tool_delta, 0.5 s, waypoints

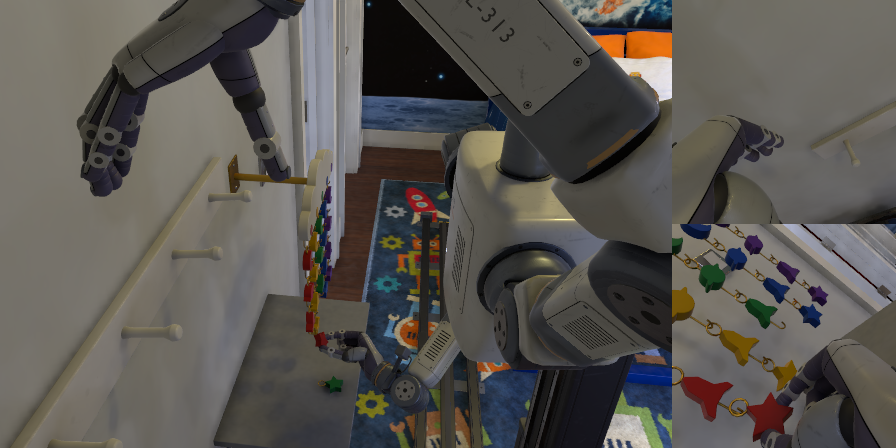R -22 971 1028, -99 -5 13, 13 -1 99, 11, tips 15 28 124, 15 63 125, 6 45 63, -10 43 56, -22 42 51. L -101 199 395, 0 100 0, 100 0 -1, 96, tips 15 12 123, 21 -106 124, 4 -106 125, -13 -107 122, -28 -104 102. Base. Camera 1120, 0 53 85, 100 0 0

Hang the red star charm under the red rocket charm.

R485500513500526500489t501512497i502489496m500500500r500499500l501499501 L500501501 B500499500
